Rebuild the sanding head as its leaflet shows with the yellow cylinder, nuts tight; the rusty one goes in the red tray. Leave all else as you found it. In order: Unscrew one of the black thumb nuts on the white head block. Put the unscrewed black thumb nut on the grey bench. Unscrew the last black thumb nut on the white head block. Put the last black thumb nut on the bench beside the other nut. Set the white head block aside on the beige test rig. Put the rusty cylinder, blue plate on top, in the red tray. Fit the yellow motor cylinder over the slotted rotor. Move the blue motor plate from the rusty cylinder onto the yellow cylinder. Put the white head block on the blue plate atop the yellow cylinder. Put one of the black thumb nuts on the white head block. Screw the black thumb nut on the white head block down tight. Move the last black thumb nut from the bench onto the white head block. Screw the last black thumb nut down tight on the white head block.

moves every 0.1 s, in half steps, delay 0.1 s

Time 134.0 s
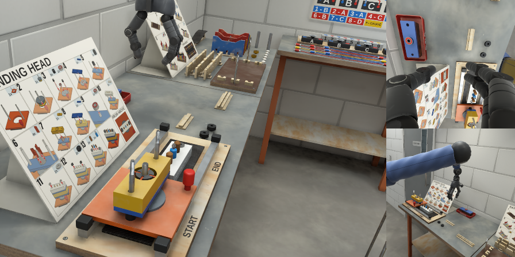C526 R472579519501600498596499471067t500455676i515544678m485544678e572469552

R387502565e414506442
R389514554e410520439
R395536547e408538440
R414564539
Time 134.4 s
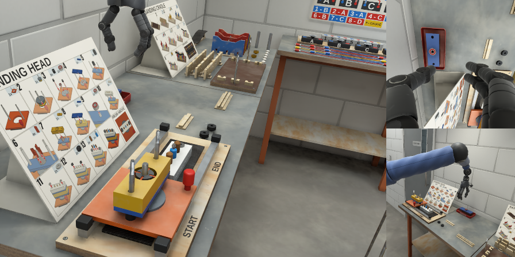C526 R450581533501600498596498471067t500455676i515544678m485544678e554472540

R434588526
R460604515
R480610504e467584497
R495592497503500504500e481580508
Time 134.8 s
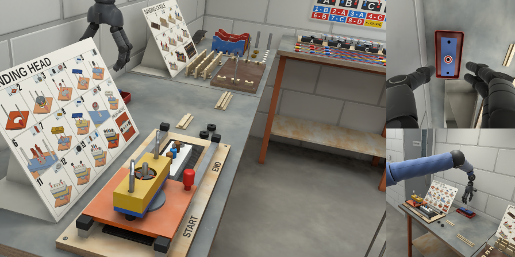C526 R438600539502600499596498471067t500455676i515544678m485544678e544485536

R501562494
R501530494
R501512494
hold
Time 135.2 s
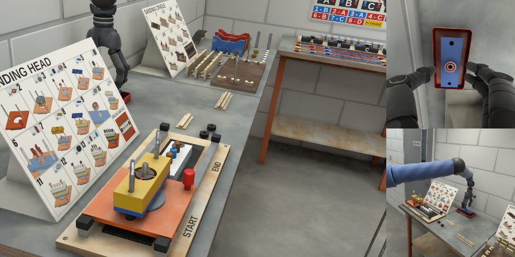C526 R437613539501600500596499471067t500455676i515544678m485544678e543492537

R501498496
hold
hold
hold
R502514498
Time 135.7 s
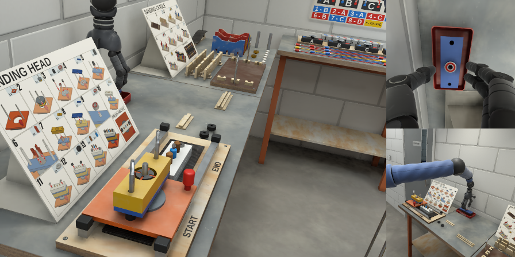C526 R437613539500600500596500471067t500455676i515544678m485544678e543492537

R502530498
R502540498500498500500
R502536498
R504522497
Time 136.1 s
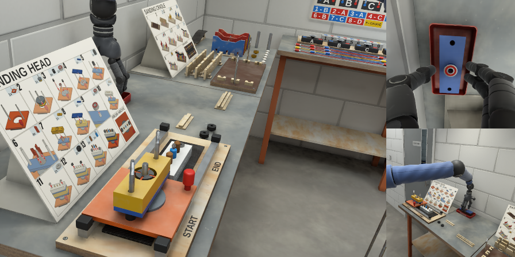C526 R437621539500600500596499472067t500455676i515544678m485544678e541497537

hold
R502496498
hold
hold
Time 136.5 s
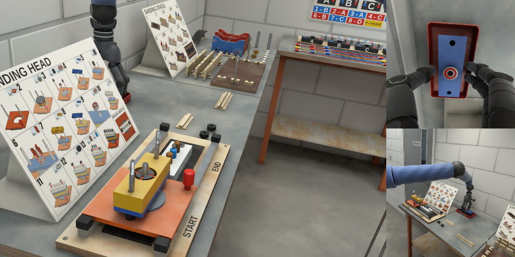C526 R437622539500600500596500472067t500455676i515544678m485544678e541498537

hold
Rt500508500i500492500m500492500
Rt500502500i500499500m500499500
Rt500507499i500494499m500494499
Rt500504500i500495500m500495500
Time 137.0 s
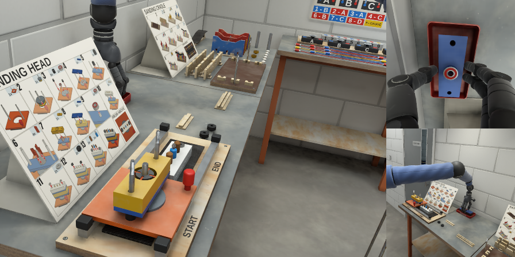C526 R437622539500600500596500472059t500459676i515540678m485540678e541498537

Rm500496500
Rt500499501i500500501m500500501
Rt500506499i500496499m500496499
Rt500513497i500491498m500490498
Rt500518496i500487497m500487497
Rt500516496
Rt500517496i500486497m500486497
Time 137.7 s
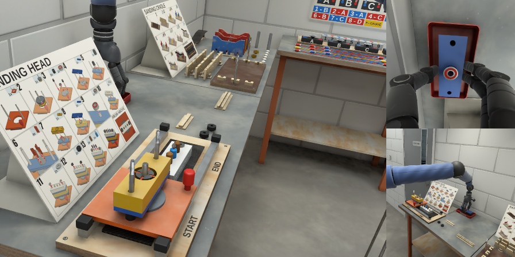C526 R437622539500600500596500472050t500463676i515536678m485536678e541498537

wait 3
R504490497
R504480497
R502460498
R502436498
R502408498
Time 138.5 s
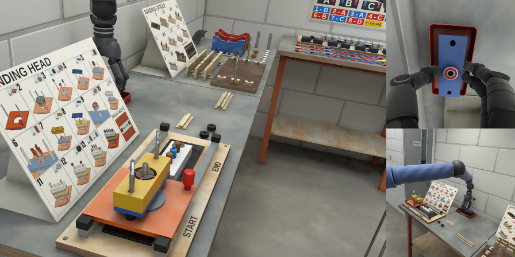C526 R437615539500600500596500472050t500463676i515536678m485536678e543494538

R504388497
R511378494
R524384489e518444498
R540402485e530446508
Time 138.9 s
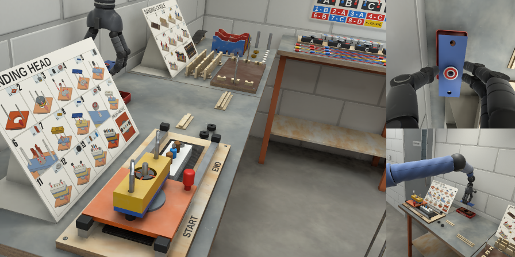C526 R439592538499600500596501472050t500463676i515536678m485536678e548482539

R557422482
R579442475
R600462469
R614480460e581490556
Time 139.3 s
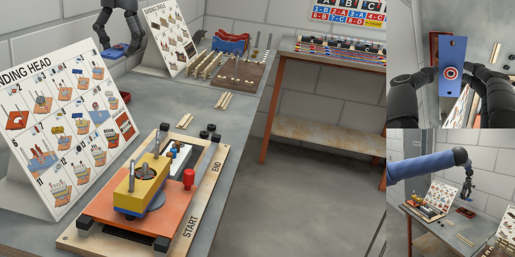C526 R454580533499600500596501472050t500463676i515536678m485536678e562473548

R622490450e581496554
R615494433e569502545
R603496415e550506532
R581498399e524484507
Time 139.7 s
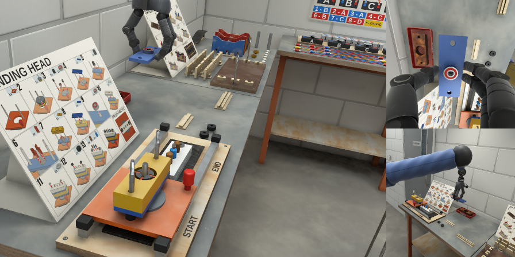C526 R478579521499600501596502472050t500463676i515536678m485536678e578472558

R561498383e501468487
R540496371e474472473
R521496365e454484465
R508498361e438488456
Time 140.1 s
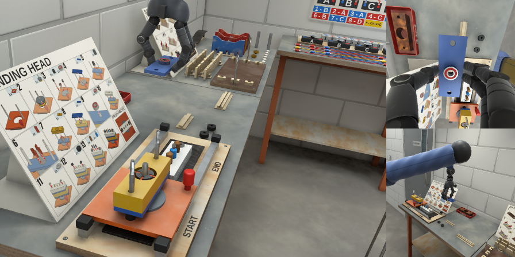C526 R487579496499600501596501472050t500463676i515536678m485536678e575466553

R501500361e432490449
R499496359e429490443
R499496361e428492440
R499496361e427492434
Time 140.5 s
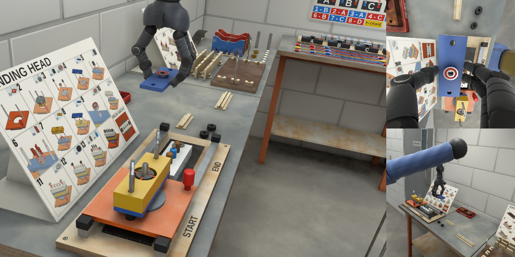C526 R486579468500600501596501472050t500463676i515536678m485536678e560462541

R497498360e426496428
R497498362e427496423
R498498364e430498419
R498496364e431500414
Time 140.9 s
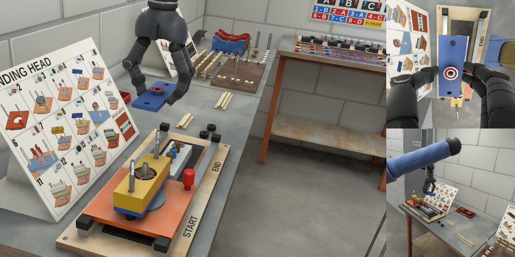C526 R485580440500600501596500472050t500463676i515536678m485536678e544460523

R500496363e434502412
R499496371e441502414
R499498388e451504422
R499500410e460506437
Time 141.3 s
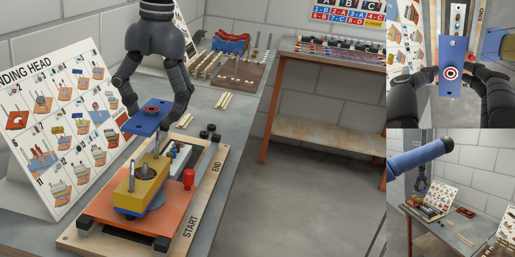C526 R485580413500600501596500472050t500463676i515536678m485536678e532459504

R501504436e470510455
R502510461498502500500e481514475
R502516479
R502514491
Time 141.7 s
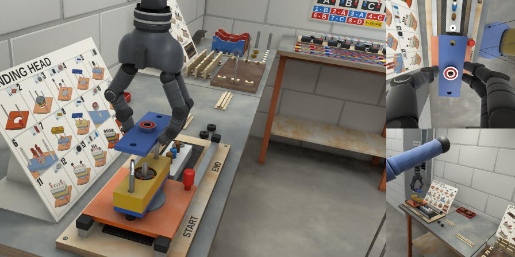C526 R484582404500600500596500471050t500463676i515536678m485536678e527461497

R501506496
hold
hold
hold
hold
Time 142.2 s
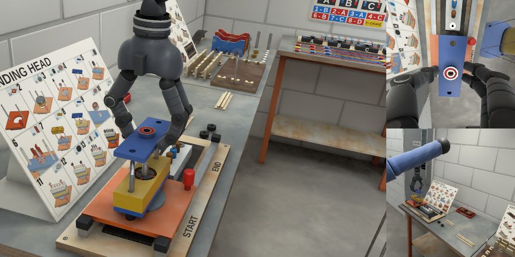C526 R484584403500600500596500471050t500463676i515536678m485536678e527462497

R502500498500498500500
R502506498
R502510498
R502514498
R504518497
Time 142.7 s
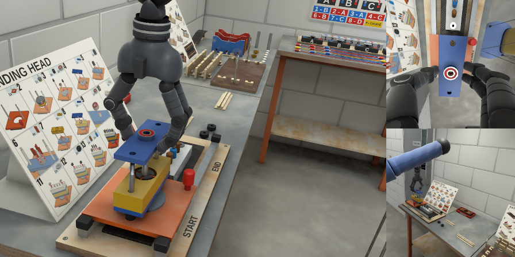C526 R484586404500600500596500472050t500463676i515536678m485536678e526464497

R504522497
R502532498
R502540498
R502542498e487528495
